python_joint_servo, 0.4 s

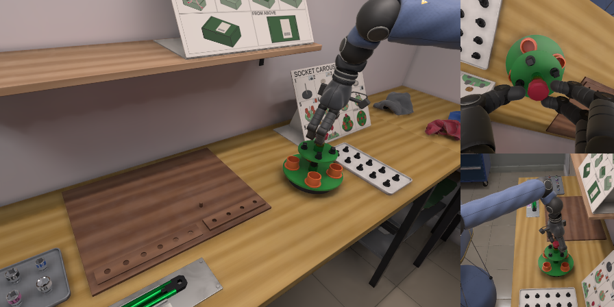R joints 142 39 -128 100 -75 37 30, 764 -283 158, 8 10 -99, -43 90 5, 33, tips 0 -32 159, 15 31 161, -15 18 160. Torso joints 360. Base. Camera 262 327 574, 71 -43 -55, -48 -87 6
arm.servo_j([2.484, 0.674, -2.232, 1.740, -1.301, 0.648, 0.517])
arm.gripper.move(0.033)
arm.move_thumb(0.000, -0.032, 0.159)
arm.move_index(0.015, 0.031, 0.161)
arm.move_middle(-0.015, 0.018, 0.160)
torso.move(0.360)
base.move(0.000, 0.000, 0.000)

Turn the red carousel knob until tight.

arm.servo_j([2.526, 0.564, -2.358, 1.703, -1.307, 0.733, 0.118])
arm.gripper.move(0.042)
arm.move_thumb(0.000, -0.033, 0.158)
arm.move_index(0.015, 0.032, 0.161)
arm.move_middle(-0.015, 0.032, 0.160)
base.move(0.000, 0.000, -0.001)
